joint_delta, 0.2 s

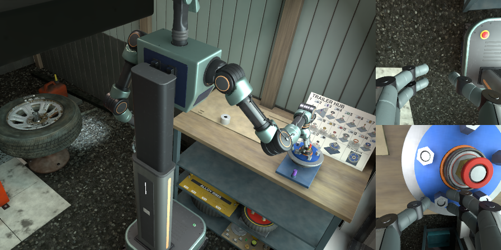R joints 0 49 93 44 -92 90, 418 -507 981, 1 -8 -100, 4 -100 8, 23, tips 0 -21 146, 12 20 147, -12 20 147. L joints -32 8 72 0 -41 89, 104 330 659, -2 12 -99, -8 -99 -12, 30, tips 0 24 145, 12 -23 147, -12 -23 147. Torso joints 886. Base. Camera -889 -731 2028, 64 45 -62, 61 -79 6

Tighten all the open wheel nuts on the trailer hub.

R501499499498499499501t500500500i500500500m500500500 L500500500500500500501t500500500i500500500m500500500 B500500500
